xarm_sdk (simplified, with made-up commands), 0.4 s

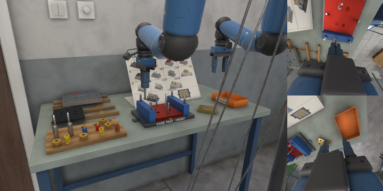R 355 -361 186, -1 0 -100, -47 -88 0, 47. L 455 56 158, 0 1 -100, -96 26 0, 7. Base. Camera -195 578 384, 75 -59 -31, -62 -78 -1
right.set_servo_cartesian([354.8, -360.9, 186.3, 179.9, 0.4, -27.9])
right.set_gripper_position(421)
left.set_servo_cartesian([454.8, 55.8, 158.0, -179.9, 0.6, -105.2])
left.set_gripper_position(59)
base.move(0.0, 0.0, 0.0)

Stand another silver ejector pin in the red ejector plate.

right.set_servo_cartesian([354.7, -360.7, 186.3, 179.9, 0.4, -27.9])
left.set_servo_cartesian([444.6, 8.2, 115.5, -179.9, 0.2, -105.2])
left.set_gripper_position(0)
base.move(0.1, 0.1, 0.0)
